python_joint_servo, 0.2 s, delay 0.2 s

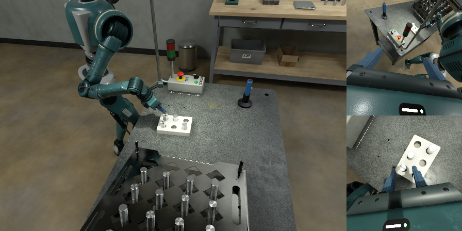R joints -44 1 80 127 -109 89 -47, 92 -509 122, 52 -4 -85, -8 -100 0, 42. L joints 86 35 -49 88 -55 92 -31, 440 71 488, -20 -77 -61, -98 16 12, 110. Torso joints 439. Base. Camera -307 -1220 827, 40 61 -68, 81 -59 -5
right.servo_j([-0.768, 0.015, 1.402, 2.210, -1.897, 1.556, -0.826])
right.gripper.move(0.042)
left.servo_j([1.502, 0.615, -0.849, 1.530, -0.966, 1.603, -0.544])
left.gripper.move(0.110)
torso.move(0.439)
base.move(0.000, 0.000, 0.000)

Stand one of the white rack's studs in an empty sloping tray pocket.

right.servo_j([-0.753, 0.013, 1.371, 2.209, -1.928, 1.542, -0.820])
left.servo_j([1.502, 0.614, -0.849, 1.529, -0.966, 1.603, -0.544])
